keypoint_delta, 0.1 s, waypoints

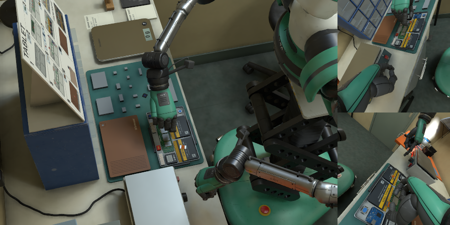R 15 1346 906, 0 100 0, 25 0 -97, 10, tips 18 29 106, 18 64 108, 7 44 72, -10 41 63, -21 39 56. L 152 1298 646, 31 94 -11, 89 -33 -32, 0, tips 32 -78 94, 29 -110 121, 5 -41 64, -10 -38 59, -22 -37 55. Base. Camera 1370, 1 82 58, 100 -1 0

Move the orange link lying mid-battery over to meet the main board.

R530490440503500505497500495t500501500i500500500m500500502r500500502l500500502 L501500500498501502498500502t501501500i500499500m500500500r500501500l501500500 B500500500
